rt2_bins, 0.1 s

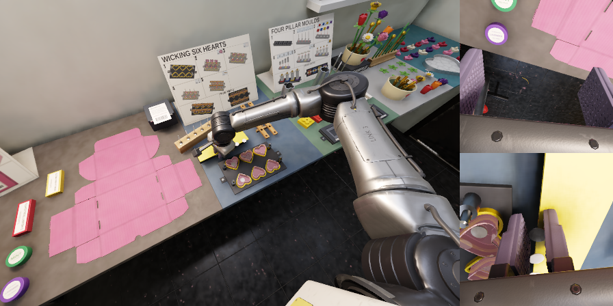R 527 -232 831, 14 2 -99, 98 12 14, 17. L 620 407 1043, 0 0 -100, 0 -100 0, 94. Camera 215 -42 1400, 42 -32 -85, -61 -79 0

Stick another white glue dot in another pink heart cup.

0 127 128 127 129 121 128 211 128 128 128 128 128 128 0
